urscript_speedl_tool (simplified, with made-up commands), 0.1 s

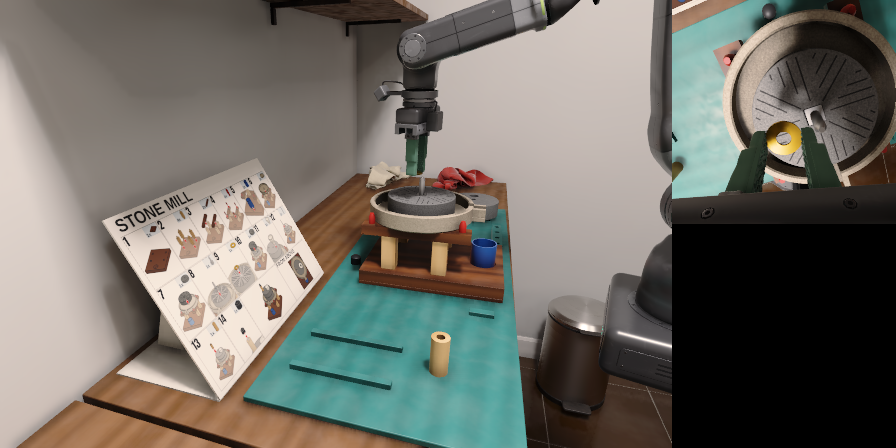R 159 203 864, -1 100 0, 56 1 83, 29. Camera 1258, -1 35 94, 100 2 0

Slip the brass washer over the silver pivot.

speedl(in_tool([-0.008, 0.072, 0.050, 0.00, 0.00, 0.00]), a=5)
rq_move(254)
